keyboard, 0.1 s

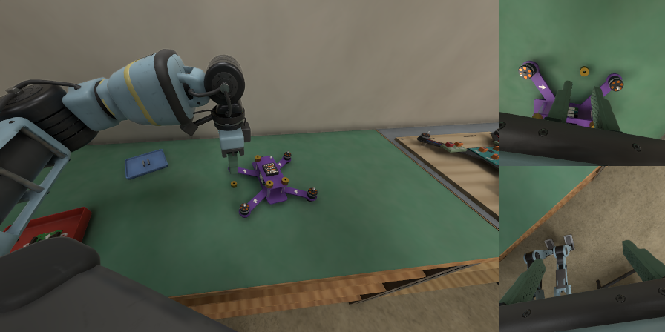R 395 188 24, 0 100 0, 95 0 -33, 110. L -43 303 323, 0 100 -1, -18 1 98, 28. Base. Head 19 44. Camera 394, 0 69 72, 100 0 0

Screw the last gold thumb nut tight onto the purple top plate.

L> f14 q1
